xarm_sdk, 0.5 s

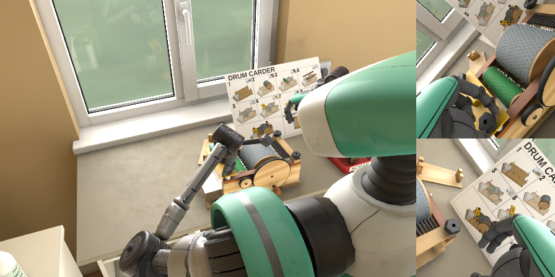R 596 -236 1013, -1 0 -100, 90 44 -1, 36, tips 15 22 125, 24 72 125, 6 73 125, -10 40 66, -21 39 60. L 475 74 991, 0 3 -100, -97 26 1, 5, tips 0 -32 125, 30 -59 125, 6 -44 70, -10 -42 62, -21 -40 56. Base. Camera -215 331 1655, 77 -22 -59, -31 -95 -5
right.set_servo_cartesian([596.2, -235.8, 1013.3, -179.3, -0.3, 115.8])
right.set_gripper_position(316)
right.move_thumb(15.2, 21.6, 124.7)
right.move_index(23.8, 72.0, 125.2)
right.move_middle(6.3, 72.7, 125.3)
right.move_ring(-9.6, 39.9, 65.9)
right.move_little(-20.9, 38.7, 59.7)
left.set_servo_cartesian([474.6, 73.5, 990.8, 179.7, 1.8, -105.0])
left.set_gripper_position(44)
left.move_thumb(0.2, -31.8, 124.8)
left.move_index(30.3, -59.2, 125.3)
left.move_middle(6.4, -44.2, 69.5)
left.move_ring(-9.7, -42.2, 61.8)
left.move_little(-21.4, -40.2, 55.7)
base.move(0.0, 0.0, 0.0)

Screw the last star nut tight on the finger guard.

right.set_servo_cartesian([596.5, -235.7, 1012.8, -179.3, -0.3, 115.8])
right.set_gripper_position(319)
right.move_thumb(15.2, 21.7, 124.7)
right.move_index(23.8, 72.3, 125.4)
right.move_middle(6.9, 72.9, 125.5)
right.move_ring(-9.7, 39.8, 65.8)
right.move_little(-20.7, 38.7, 59.8)
left.set_servo_cartesian([475.6, 73.6, 990.5, 179.7, 1.7, -105.1])
left.set_gripper_position(163)
left.move_thumb(17.8, -23.9, 124.8)
left.move_index(14.5, -70.3, 125.4)
left.move_middle(6.4, -44.4, 68.9)
left.move_ring(-9.8, -42.2, 62.0)
left.move_little(-20.7, -40.3, 54.9)
base.move(0.0, -0.1, 0.0)
